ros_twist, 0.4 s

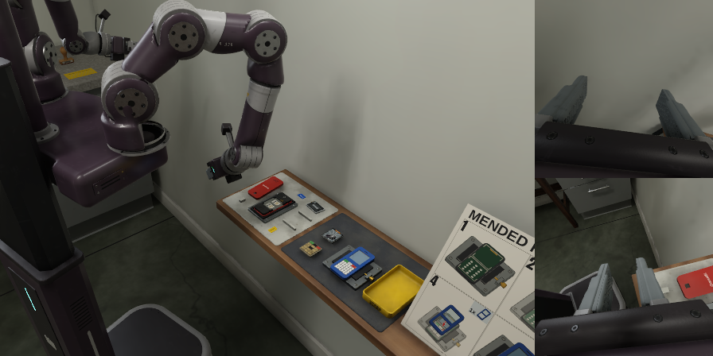R 307 -163 129, 26 71 -65, 94 -34 1, 34. L 461 258 350, 90 -33 -29, -25 -93 26, 94. Base. Camera -428 -894 821, 65 49 -57, 60 -80 0

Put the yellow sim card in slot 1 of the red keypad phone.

right_twist: {linear: {x: 0.000, y: -0.002, z: 0.000}, angular: {x: 0.01, y: 0.00, z: 0.00}}
right_gripper: {position: 0.034}
left_twist: {linear: {x: 0.000, y: -0.002, z: 0.001}, angular: {x: 0.01, y: 0.00, z: 0.00}}
left_gripper: {position: 0.094}
cmd_vel: {linear: {x: 0.028, y: -0.265}, angular: {z: 0.097}}
